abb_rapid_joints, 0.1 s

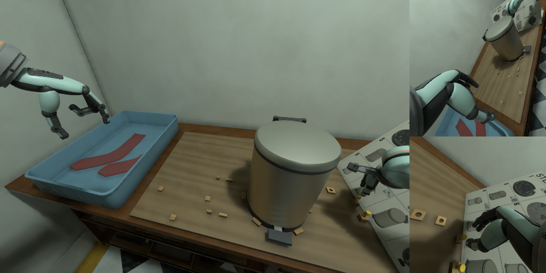R joints 84 74 -80 95 78 -78 103, 612 -355 893, 0 0 -100, 86 -50 0, 26, tips 13 20 104, 20 59 105, 5 59 105. L joints 69 121 -25 115 154 -86 25, 383 329 1184, 0 0 -100, -86 51 0, 41, tips 13 -3 104, 13 -76 106, 5 -37 62. Torso joints 194. Base. Camera 183 25 1332, 79 24 -56, 26 -96 -5
T_ROB_R: MoveAbsJ [83.6,74.2,-79.6,94.5,78.3,-78.1,103.2], vmax, fine, tool0;
T_ROB_R: g_MoveTo 26.0;
T_ROB_R: Set_thumb [12.8,20.3,104.4];
T_ROB_R: Set_index [19.8,58.8,105.1];
T_ROB_R: Set_middle [5.4,58.9,105.2];
T_ROB_L: MoveAbsJ [68.7,121.1,-24.9,115.2,154.2,-85.6,25.3], vmax, fine, tool0;
T_ROB_L: g_MoveTo 40.9;
T_ROB_L: Set_thumb [12.7,-2.9,104.3];
T_ROB_L: Set_index [13.1,-76.0,105.5];
T_ROB_L: Set_middle [5.0,-36.8,62.2];
Set_torso [194.2];
Set_base [0.0,0.0,0.0];

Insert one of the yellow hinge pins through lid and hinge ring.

T_ROB_R: MoveAbsJ [83.0,73.4,-81.6,93.8,76.1,-75.5,103.8], vmax, fine, tool0;
T_ROB_R: g_MoveTo 25.8;
T_ROB_R: Set_thumb [13.0,21.0,104.4];
T_ROB_R: Set_index [20.2,58.8,105.1];
T_ROB_R: Set_middle [5.5,59.0,105.2];
T_ROB_L: MoveAbsJ [68.7,121.1,-24.9,115.3,154.2,-85.5,25.2], vmax, fine, tool0;
T_ROB_L: g_MoveTo 40.5;
T_ROB_L: Set_thumb [12.6,-2.9,104.3];
T_ROB_L: Set_index [13.8,-76.0,105.5];
T_ROB_L: Set_middle [5.0,-36.8,62.4];
